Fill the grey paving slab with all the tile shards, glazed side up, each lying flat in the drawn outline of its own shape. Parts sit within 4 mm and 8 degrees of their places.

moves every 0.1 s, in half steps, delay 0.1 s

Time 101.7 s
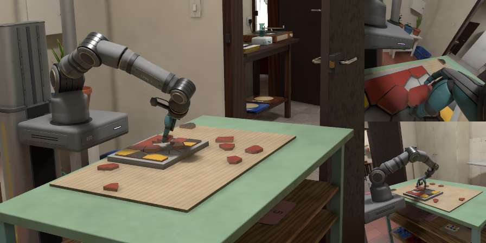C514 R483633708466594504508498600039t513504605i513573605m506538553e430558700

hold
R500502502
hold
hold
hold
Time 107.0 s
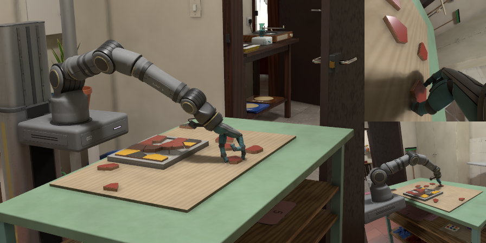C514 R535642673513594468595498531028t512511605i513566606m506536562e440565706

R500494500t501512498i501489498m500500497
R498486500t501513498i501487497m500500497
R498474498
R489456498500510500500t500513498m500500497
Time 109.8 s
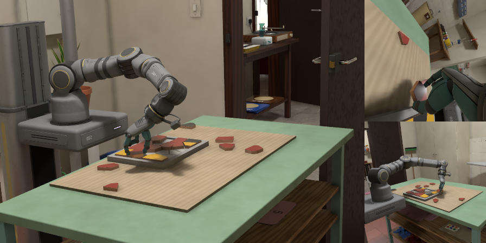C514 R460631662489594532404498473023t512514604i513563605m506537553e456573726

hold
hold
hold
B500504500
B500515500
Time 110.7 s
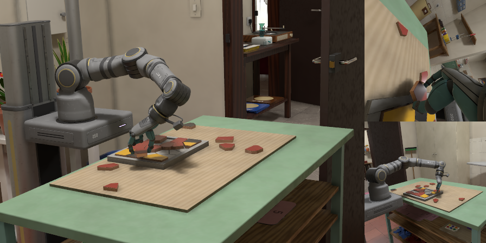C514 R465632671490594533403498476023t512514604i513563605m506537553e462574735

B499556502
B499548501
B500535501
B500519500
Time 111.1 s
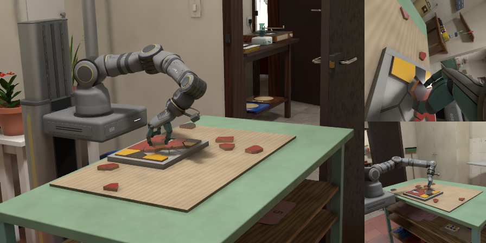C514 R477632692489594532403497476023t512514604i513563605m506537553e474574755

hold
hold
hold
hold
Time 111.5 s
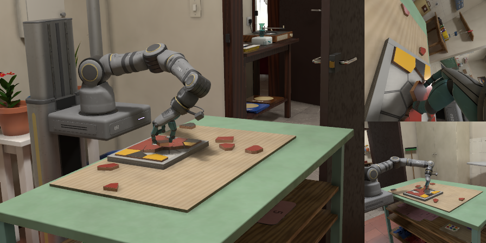C514 R479632695490594533403497476023t512514604i513563605m506537553e476574759

hold
hold
R500502498
R497512497
R497524495
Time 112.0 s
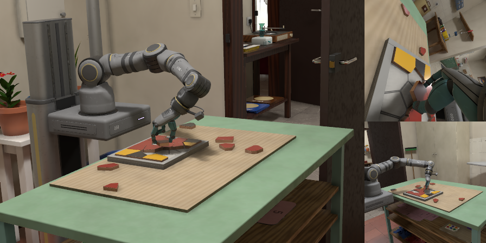C514 R480632695490594532403497476023t512514604i513563605m506537553e476574759

R497532495
R499532496500502498500
R500526498
R498520500
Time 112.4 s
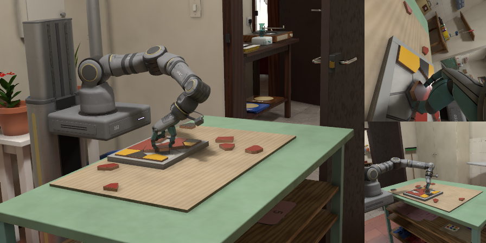C514 R479637695490594532403498476023t512514604i513563605m506537553e476576758

hold
hold
hold
hold
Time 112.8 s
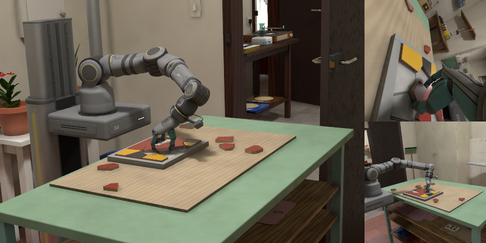C514 R479639695491594532403498477023t512514604i513563605m506537553e476577758

R500500500t500510498i501491498
Rt500503500i500497500
Rt500499500i500501500
R500496500t500499500i500501500
R500486500t500498500i500502500
R502472500500498500500t500498500i500502500
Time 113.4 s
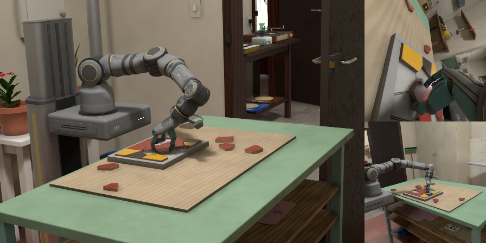C514 R479639695491594532403498477026t512512604i512564605m506537553e476577758

R516454499498488500500t500494500i500506500m500500502
R538442498496474499500t500490500i500511500m500499505
R579448495489446496500t500486500i500515500
R618464495486418493500t500486500i500513500m500500505
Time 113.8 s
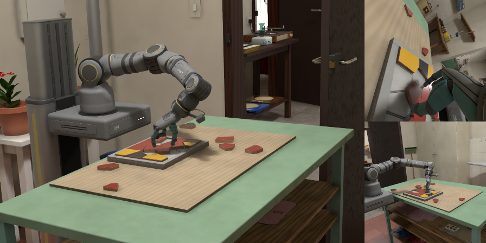C514 R481634695489594531404498472033t512507605i512570606m506537554e476574759

R649482499483394487500t501490500i501510500m500500505
R664492503482378483500e519490586
R665496514483368479500i500502500m500500503
R655498524484364475500
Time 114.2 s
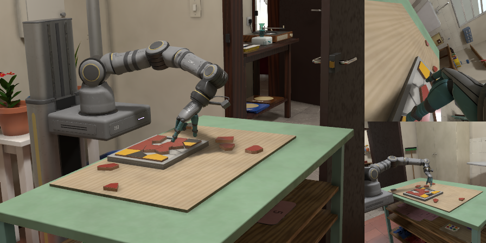C514 R500629694483597517428499431054t513493604i513584605m506536561e478572768

R635498538490362472500
R613498551494362471500
R588500567500364471500
R566502578504366472500
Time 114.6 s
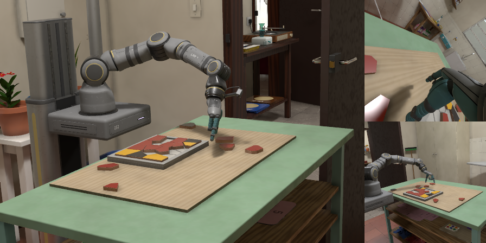C514 R523629697490600501492500400055t513493604i513585605m506537562e478564782

R543502587509374476500
R528500592509382478500
R516494595512392479500
R510492594512398481500
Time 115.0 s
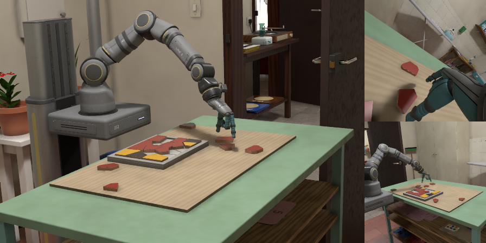C514 R532631710502600503556501417055t513493604i513585605m506537562e466544776

R504502593515402484500
R501518592515406486500
R500532576514422489500
R500536557512442489500
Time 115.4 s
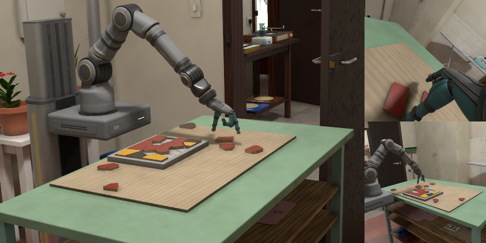C514 R533633725505599512590501457055t513493604i513585605m506537562e451538754

R499528535509464492500
hold
hold
hold
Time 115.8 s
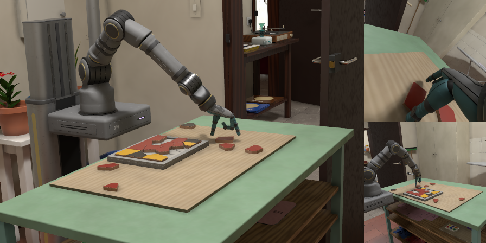C514 R533638732505598518598498481055t513493604i513585605m506537562e446543742

hold
hold
R498518500t500506500i500494500
R496532501t500511500i500488500
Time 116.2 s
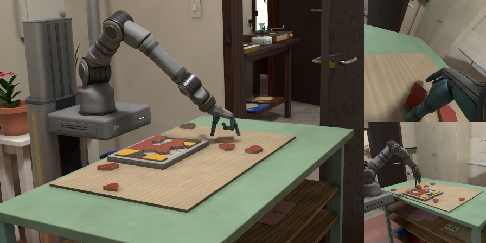C514 R533638732506598519598498482055t513493604i513585605m506537562e445544741

Rt500512500i500488500
Rt500510500i500495500
R500504500t499504500i500495500
Rt500501500i500497500
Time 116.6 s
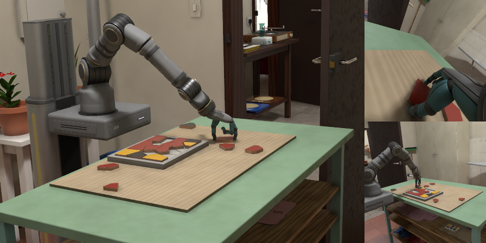C514 R532642733506598519598498482037t513505605i513574605m506537562e446546739

R500498498t500506500i500493500m500500499
R500494498t501511500i501489500m500500497
R500486498t501513499i501488499
R498474498t501513499i501488499m500500497
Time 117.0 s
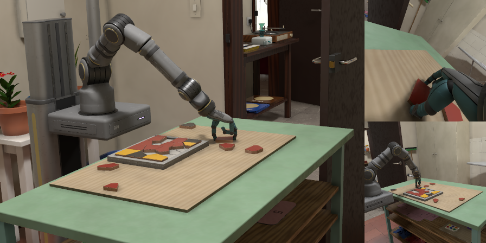C514 R532642732506598519598498482035t513506605i513572605m506537560e446546739

R483456498502490500500i501488499m500500497e483474516
R462442496502474502500t500513499e463468510
R422440490500444500500m500500497e437474491
R384448486500416500500
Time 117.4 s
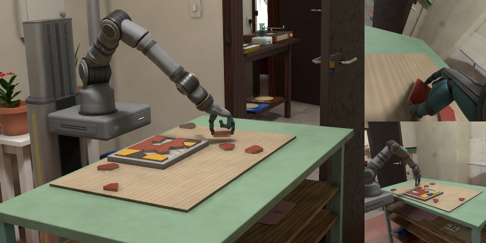C514 R529635732504598520599498489035t513506605i513571605m506537557e443543741

R351466481500390500500
R330480479502376500500m500500498
R326492478502372500500
R332500479502378502500
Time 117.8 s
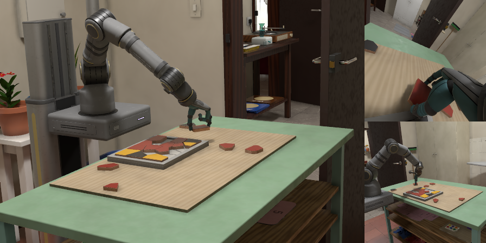C514 R507630730493598518590498543035t513507604i513571605m506537555e431541737

R361516483502400502500t501513499m500501499
R399530487502426502500
R439530493502456502500
hold
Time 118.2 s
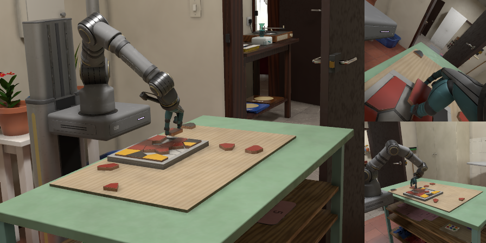C514 R486633727485598513557498582035t513507604i513572605m506538553e426544733

hold
hold
hold
hold
R498504500498504500500
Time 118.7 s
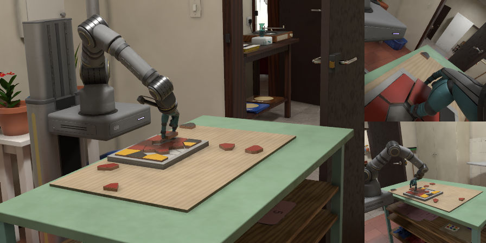C514 R484635727484598513552498585035t513507604i513572605m506538553e426546731

R498508500498506498500
R498514500
R500518500
R500516500500502500500
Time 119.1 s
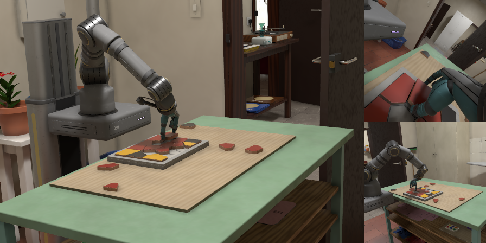C514 R484636727485598512554498584035t513507604i513572605m506538553e425546732

R500512500
hold
hold
hold
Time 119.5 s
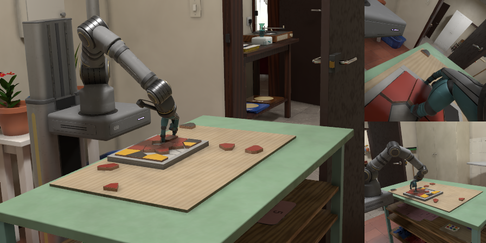C514 R484638727485598512555498584035t513507604i513572605m506538553e425547731

Rt502513499m500500499
hold
hold
R500500500t500506500i500494500
R500502500t499500500i500499500m500500501
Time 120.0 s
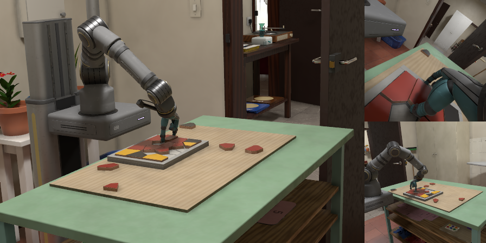C514 R484638727485598512555498584035t514506604i513572605m506538552e425547731

R500500500t499499500i500501500
R500496500t499499500i500502500
R500486500t500498500i500502500
R502474498500502500500t500497500i500503500
R513458493500512498500t500492500i500508500m500499503
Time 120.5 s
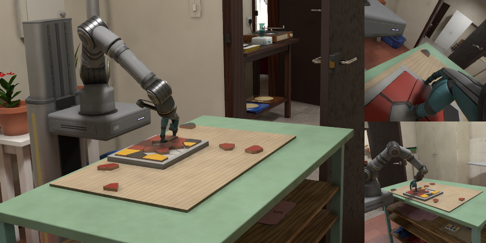C514 R484638727485598512555498584039t513504604i513574605m506538553e425547731

R530448485500530498500t500490500i500509500m500500505
R560456473497562497500i500508500m500500505
R589472458495592495500m500500505
R614488449492618493500m500499504
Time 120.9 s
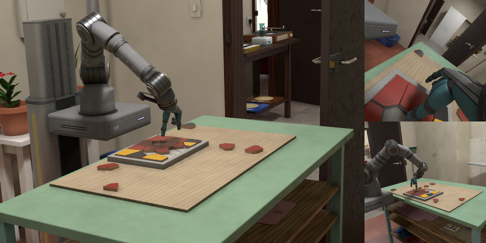C514 R487631725487598513565498576053t513495605i513584605m506537557e424543733

R623496445490634494500m500499503
R622500447489642496500
R613500453487642499500m500500501
R598500462488630501500
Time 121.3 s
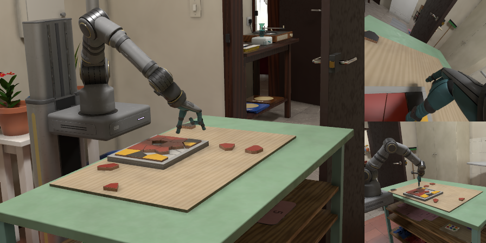C514 R505630718498599513598499521054t513493604i513585605m506536561e427540737

R582498470488616501500
R567498479490600500500
R556494484490588500500e610492622
R550492487490582500500e613508633
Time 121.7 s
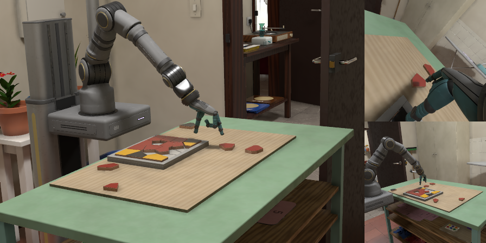C514 R519631713503600508591501458054t513493604i513585605m506536562e441535750

R547492488490580502500e613528643
R545496490491582504500e617556653
R547508490491586506500e621594652
R547522492489586506500e611620634
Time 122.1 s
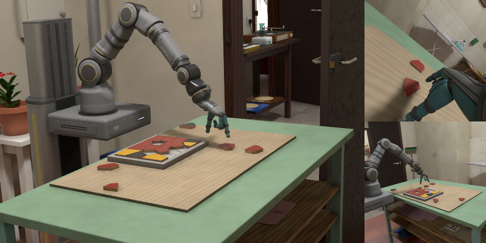C514 R526632711503600504565501424054t513493604i513585605m506536562e459538769

R542534495489572504500e589622600
R533538499490554502500
R518530500
hold
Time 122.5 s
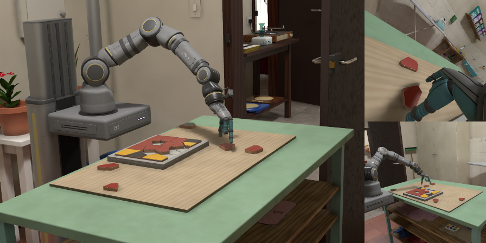C514 R532636710501600500529499404054t513493604i513585605m506536562e474555786

hold
hold
hold
R498516498500502500500t500501500
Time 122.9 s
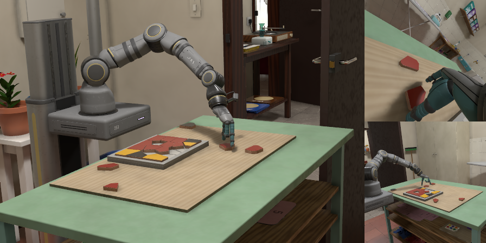C514 R533638710501600498523498403054t513493604i513585605m506536562e476559787

R496528501t500507500i500494500
R496528501t500512500i500489500
R498514500t500511500i500489500
R498504498t500510500i500490500
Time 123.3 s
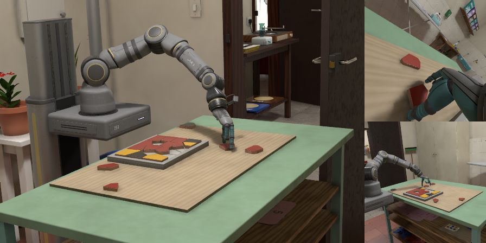C514 R533641710501600498522498403045t513500605i513579606m506536562e476560788

Rt500503500i500497500
R500498498t500508500i500492500m500500498
R500494498t500512499i501488499m500500497
R500486498
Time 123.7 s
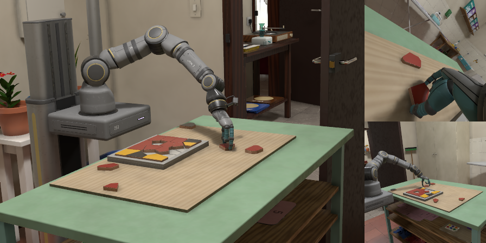C514 R533642710501600498522498403034t513507605i513571606m506536561e476561788

R496474499t501513499i501488499m500500497
R484456501500502500500m500500497
R464442504500506502500
R428438507500514502500m500500497
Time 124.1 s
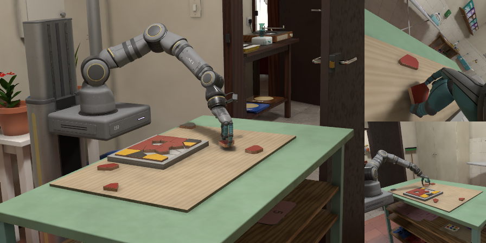C514 R532638710501600498522498402033t513508605i513570605m506537557e476559788

R390446511500520502500
R360464514500526500500
R340480516500528500500m500500498
R332492518500530500500
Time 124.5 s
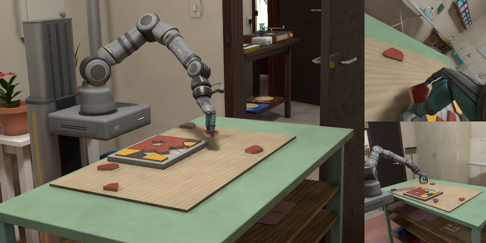C514 R516630712500600498512498401033t513508605i513570605m506537555e469549794

R328498519502530502500
R332502518502530502500
R342508516500528502500m500501499
R372522513500524502500
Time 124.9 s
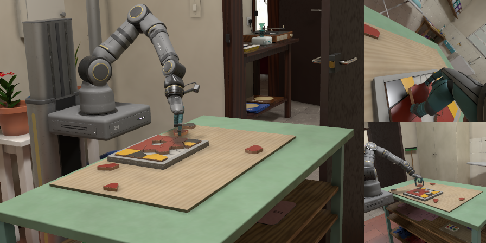C514 R490629715500600498497498400033t513508605i513570605m506537554e461541801

R406534510500518502500
R446530506
hold
R489508498
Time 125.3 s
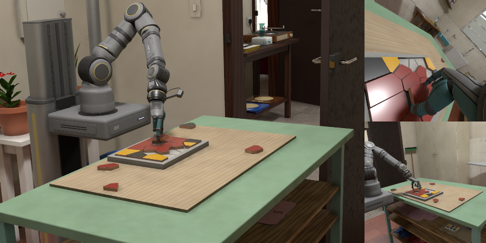C514 R476634716500600498487498401034t513508605i513570605m506538553e458540803

R496502499
hold
hold
R500504500
R500508500
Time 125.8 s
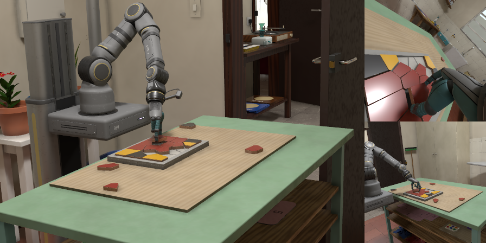C514 R475634717499600498487498401034t513508605i513570605m506538553e458540803

R498512498
R498512498
R500510498
hold
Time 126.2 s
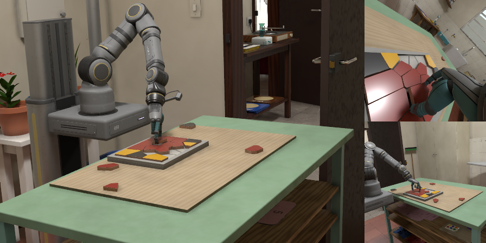C514 R475636717499600498487498401034t513508605i513570605m506538553e459540802

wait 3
Rt500506500i500494500
R500500498t500501500i500499500
Rt500499500i500501500
R500496498t500498500i500502500
R500486498t500498500i500502500
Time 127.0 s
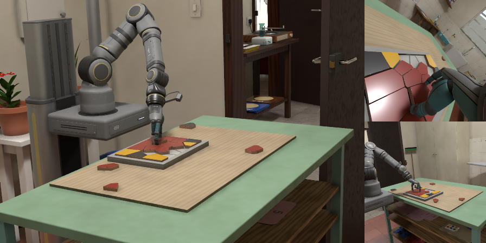C514 R475637717499600498487498401035t513506605i513572605m506538553e459541802

R499474496t500497500i500503500
R499462484500496498500t500496500i500504500m500499504
R500456463500492498500m500499506
R498466423501486496500m500499507
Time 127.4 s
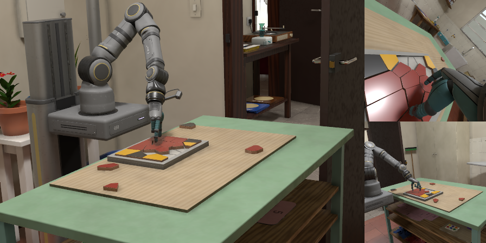C514 R475634716500600498487498401040t513504605i513575605m506537553e458539803

R496480384501478496500m500500505
R492492357501472494500m500500504
R490496347498470492500
R485496354498470490500
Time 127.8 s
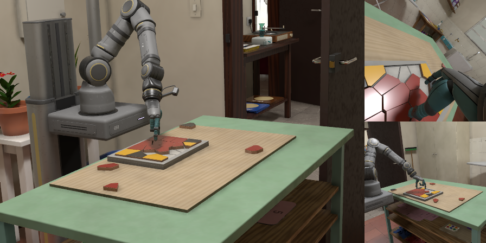C514 R474630702501600499497500400042t513501605i513577605m506536561e456534787

R481494365497470488500
R476494378500468490500e408494358
R470494390500468490500e397500373
R461494402500468490500e383508386
